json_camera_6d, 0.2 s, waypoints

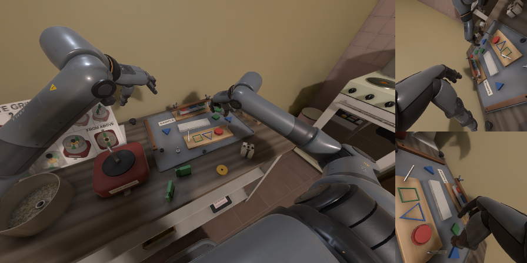R 108 -98 662, 12 52 85, -77 -48 41, 29, tips 17 15 123, 26 77 125, 6 44 75, -13 40 67. L -208 -128 475, -30 31 90, -73 53 -43, 96, tips 17 13 122, 29 -106 123, 6 -107 125, -18 -107 121. Base. Camera 508, 0 -71 -70
{"right": {"position": [0.108, -0.098, 0.662], "rotation": [-0.620, 0.706, -0.342, -0.775, -0.484, 0.407], "gripper": 0.029, "thumb": [0.017, 0.015, 0.123], "index": [0.026, 0.077, 0.125], "middle": [0.006, 0.044, 0.075], "ring": [-0.013, 0.040, 0.067]}, "left": {"position": [-0.208, -0.128, 0.475], "rotation": [0.610, 0.789, -0.072, -0.734, 0.528, -0.427], "gripper": 0.096, "thumb": [0.017, 0.013, 0.122], "index": [0.029, -0.106, 0.123], "middle": [0.006, -0.107, 0.125], "ring": [-0.018, -0.107, 0.121]}, "base": [0.000, 0.000, 0.000]}

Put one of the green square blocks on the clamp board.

{"right": {"position": [0.110, -0.117, 0.717], "rotation": [-0.774, 0.487, -0.405, -0.633, -0.557, 0.538], "gripper": 0.029, "thumb": [0.017, 0.015, 0.123], "index": [0.026, 0.078, 0.125], "middle": [0.006, 0.044, 0.074], "ring": [-0.013, 0.040, 0.066]}, "left": {"position": [-0.208, -0.127, 0.474], "rotation": [0.617, 0.785, -0.064, -0.725, 0.534, -0.435], "gripper": 0.096, "thumb": [0.017, 0.013, 0.122], "index": [0.029, -0.106, 0.124], "middle": [0.006, -0.107, 0.125], "ring": [-0.018, -0.107, 0.121]}, "base": [-0.001, 0.000, -0.001]}
